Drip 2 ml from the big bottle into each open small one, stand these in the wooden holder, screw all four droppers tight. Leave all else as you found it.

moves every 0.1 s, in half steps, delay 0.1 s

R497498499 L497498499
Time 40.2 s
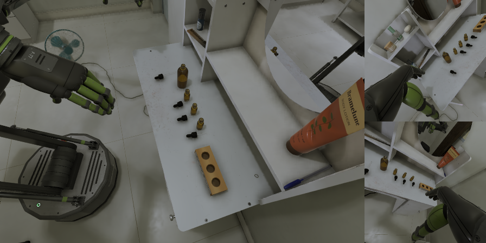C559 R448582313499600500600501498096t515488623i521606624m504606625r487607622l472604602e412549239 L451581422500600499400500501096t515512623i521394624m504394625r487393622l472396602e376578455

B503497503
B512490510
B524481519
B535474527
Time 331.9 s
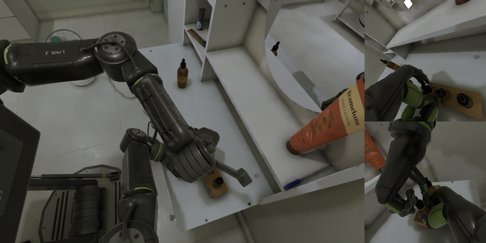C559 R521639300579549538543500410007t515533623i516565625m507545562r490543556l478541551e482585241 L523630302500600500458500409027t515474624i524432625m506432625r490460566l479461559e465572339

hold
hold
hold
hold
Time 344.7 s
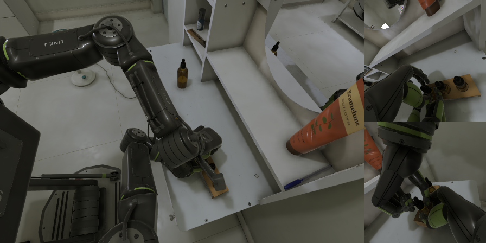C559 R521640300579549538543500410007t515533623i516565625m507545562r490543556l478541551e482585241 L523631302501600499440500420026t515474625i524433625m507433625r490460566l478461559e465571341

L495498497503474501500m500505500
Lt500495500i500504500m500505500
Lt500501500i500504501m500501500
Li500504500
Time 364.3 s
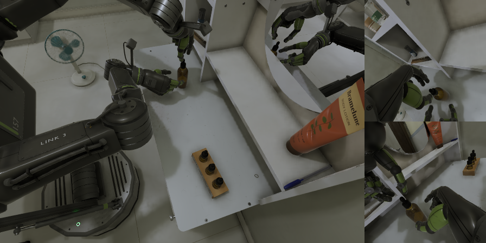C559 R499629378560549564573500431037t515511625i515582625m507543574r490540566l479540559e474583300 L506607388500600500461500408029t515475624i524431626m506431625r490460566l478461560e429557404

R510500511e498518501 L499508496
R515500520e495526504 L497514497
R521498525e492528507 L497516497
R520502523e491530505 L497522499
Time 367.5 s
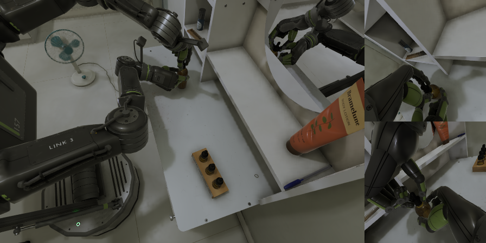C559 R505632386560548564573500432022t516523623i515574625m507544563r490543556l478541551e471593302 L506618388500600500461500408017t515473624i524440626m506440626r490460566l478461560e430563404

Lt501492499i499501499m500501499r500500499l501500499
Lt501488497i499503499m500502498r500500497l501500498
Lt501487496i499505498m500505497l501500497
L497496497500530500500t501489497i499506498r500500497
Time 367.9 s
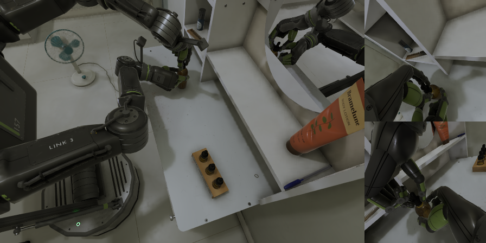C559 R505632386560548564573500432022t516523623i515574625m507544563r490543556l478541551e471593302 L506618388500600500461500408015t515470624i523440625m506440625r490460564l479460558e430563404

L497496497500578500500t500489497m500506498r500500497l500500498
L497496499498608501500i499507498r500500497l500500498e439502576
L497496499498616501500r500500497l500500498
L497496497499608498500r500499497l501499498e445512557
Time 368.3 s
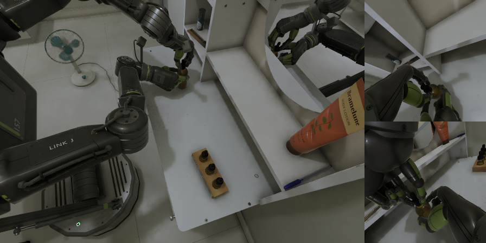C559 R505631386560548564573499432022t515523623i515574625m507544563r490543556l478541551e471593302 L506618388499600500416499446014t516470624i523440625m506441625r490460561l479460555e419564418

L499496496499594498500
L501496496499584498500r500499497l500499498e478516522
L501498497499580498500
L499496498500580500500
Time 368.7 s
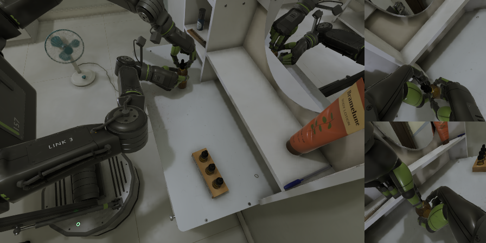C559 R505631386560548564573500432022t515523623i515574625m507544563r490543556l478541551e471593302 L506618387500600501401500513014t516470624i524440625m506441625r490459558l479459552e413567424

L499496498498578501500t499490497i499505498m500505498r500499499l500499499
L501496496497556499500t500495499i500503499m500502499
L499496496499524498500t500501500i500499500m500499500r500500501l500500501
Lt500502500i500497500m500497500r500501501l500501501
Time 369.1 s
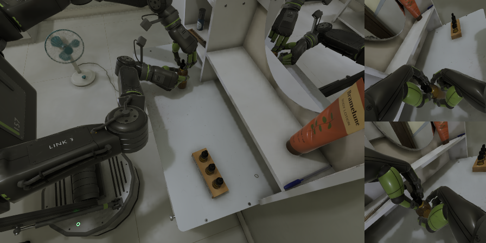C559 R505632386560548564573500432021t515523623i515574625m507544563r490543556l478541551e471593302 L506618387501600500416501555015t516470624i524440625m506441625r490458556l478458551e415573424

Lt500504500i500495500m500496500
Lt500504500m500496500
Lt500502500i500496500m500495500r500500501l501500501
Lt500499500r500501504l500500503
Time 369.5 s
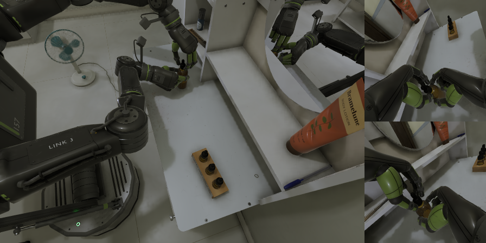C559 R505631386560548564573500432021t515523623i515574625m507544563r490543556l478541551e471593302 L506618387501600500418501557024t516475624i524435625m506436625r490459558l478459552e415573424

Ll500500503
L499498498500476500500m500499500l500500503
L499498498500444500500r500500502l501502503
L497496499500426500500t499500500r500500502l501502503
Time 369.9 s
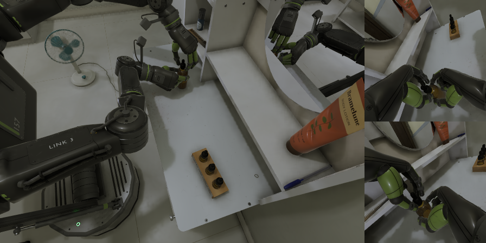C559 R505632386560548564573500432021t515523623i515574625m507544563r490543556l478541551e471593302 L506618387501600500411501545026t516474624i524433625m506433625r490460562l478459556e413570424

Rt504543481i508451476 L497496499500420500500r500500502l501501503e503478495
L499498496500416500500r500500502l500500502
L499498496500412500500r500500502
L499496498500400500500
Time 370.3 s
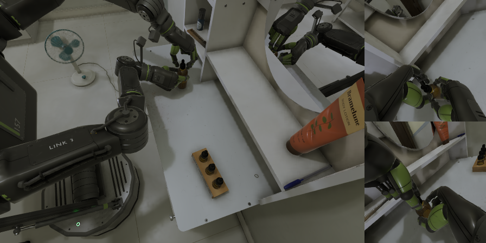C559 R505632386560548564573500432021t515523623i515574625m507544563r490543556l478541551e471594301 L505618387500600500400500494026t515474624i524433625m506432625r490460564l479461559e414567423

L499498498500388500500r500500501
L499498496500382500500e567488424
L497498497501390502500t500495500i500505500m500505500
L496496495503432501500
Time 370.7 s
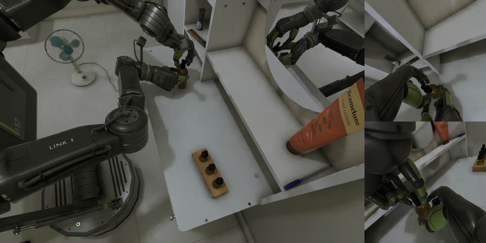C559 R505631386560548564573500432021t515523623i515574625m507544563r490543556l478541551e471593302 L506618388501600499435500424026t515474624i524433625m506432625r490460566l479461560e425563412

L496498495501474502500t500495500i500505500m500505500
Lt500501500i500505500m500505500
Li499500500m500505500
Li500499500m500503500
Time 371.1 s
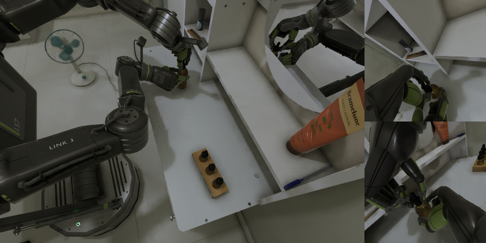C559 R505632386560548564573500432021t515523623i515574625m507544563r490543556l478541551e471593302 L505618387501600499462500408017t514471625i524438626m506438626r490460566l479461560e430564405

Lt501493499i500503499m500501499
Lt501489498i500506499m500503498r500499498l500500497
L499500496500508500500t501493499i499504499m500502498r500500497l501500497
L499500498500550500500m500504498
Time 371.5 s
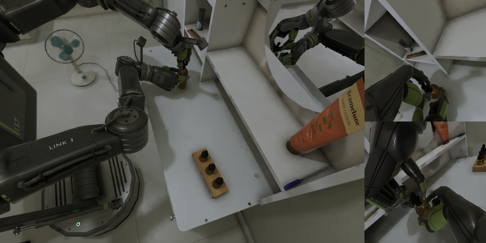C559 R505631386560548564573500432021t515523623i515574625m507544563r490543556l478541551e471593302 L505618387501600499461500408015t515469624i524438626m507440625r490460564l479461558e430564405

L500500500500594500500t501493498i499505498r500500497l501499498e450498565
L498500501500612500500t500491498l500500498
L497500499500614500500t500490497i499506498r500500497l500500498
L499500496500604500500t500489497m499504499r500500497l500500498e449512549
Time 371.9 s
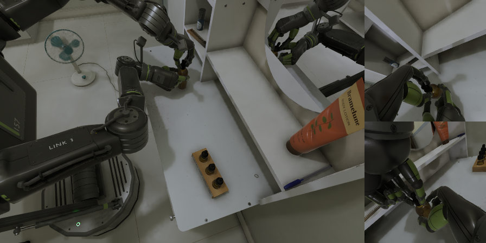C559 R505631386560548564573500432021t515524623i515575625m507544563r490543556l478541551e471593302 L505618388500600500417500444015t516470625i524439625m507440625r491460561l479460556e421564416

L501498496499592498500i499507498m499505498l500499498
L501498496499584498500r499499498l500499498
L501500497499580498500r499499498l500499498
L499500498500580500500
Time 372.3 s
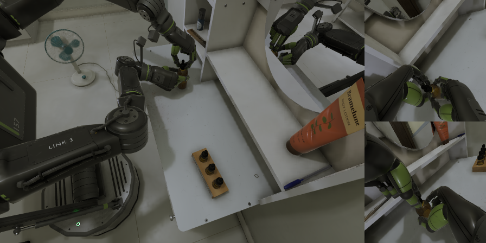C559 R505631386560548564573500432021t515524623i515575625m507544563r490543556l478541551e471593301 L506618387500600501401500513014t515469624i524439625m506441625r490460558l479460553e413568424

L499498496500570500500t500493498i499504499m500503499
L499498496499540498500t500498500i500501500m500501500r500500501l500500501
Lt500501500i500498500m500498500
L499498496500502500500t500503500i500496500m500496500
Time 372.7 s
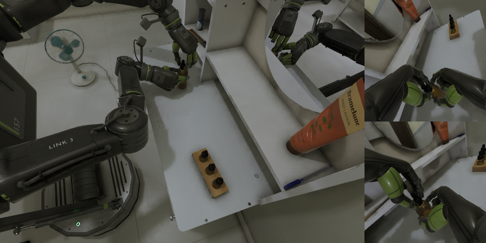C559 R505631386560548564573500432021t515524623i515575625m507544563r490543556l478541551e471593301 L506618387501600500418501557015t515470625i524438626m506440625r490459558l478459552e415574424

Lt500504500i500495500m500495500
L499498498
Lm500497500r500500501l501501501
Lm500497500r500500502l500500502
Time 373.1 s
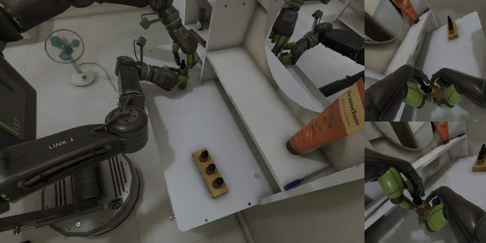C559 R505631386560548564573500432021t515524623i515575625m507544563r490543556l478541551e471593302 L506618387501600500418501557024t515474625i524433625m506435625r490459558l478459553e415574423

Ll500500503
Lr500500502l500500503
L499498498500490500500m501500500r500500502l500500503
L499498498500460500500r500500502
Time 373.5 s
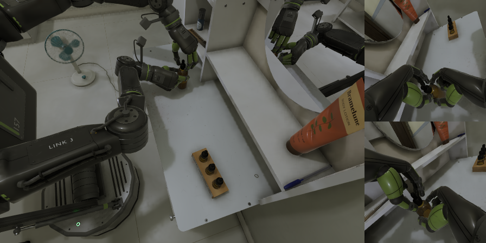C559 R505631386560548564573500432021t515524623i515575625m507544563r490543556l478541551e471593302 L506618387501600500418501557026t515474625i524433626m506433625r490459560l478460556e415574423

L497498499501434502500r500500502
L497496499502424499500r500500502l501500501
L499496496500418500500r500500502
L499496496500414500500r500500502l500501501
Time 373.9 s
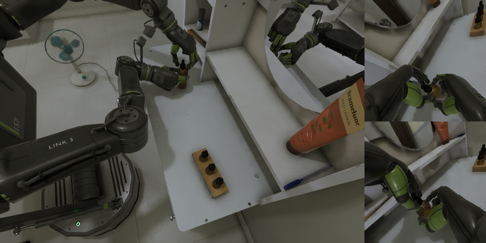C559 R505631386560548564573500432021t515524623i515575625m507544563r490543556l478541551e471593301 L506618388501600501401500511026t515474625i524433626m507433625r490459564l478460558e414568424

L499496498500406500500r500500502l500501501
L499496496500394500500
L499498496500384500500
L499498496500382500500
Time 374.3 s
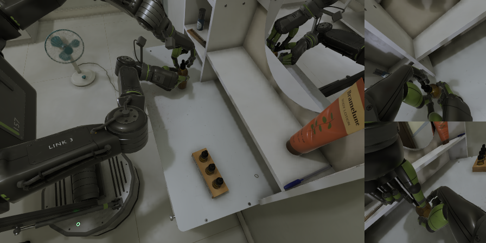C559 R505631386560548564573500432021t515524623i515575625m507544563r490543556l478541551e471593302 L505618387500600499420500440026t515474625i524433626m507433625r490460566l478461559e423564414

L497498497501408502500t500494500i500506500m500505500e554498429
L496498495501454502500
Lt500494500i499506500m500505500
Lt500499499i499506499m500505500
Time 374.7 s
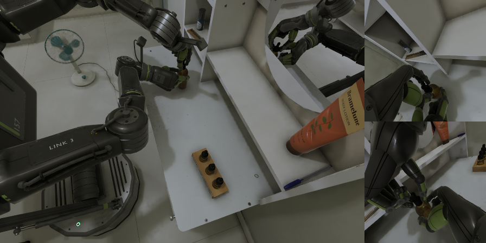C559 R505631386560548564573500432021t515524623i515575625m507544563r490543556l478541551e471593302 L505618387501600499462500408017t515470625i524438626m507437625r490460566l478461559e430564405

L497498499i500501499m500505500
Lt500494498i500503499m500501499
Lt501488498i499504499m499501499r500500498l501500499
Lt501488498i499505499r500500497l501500497
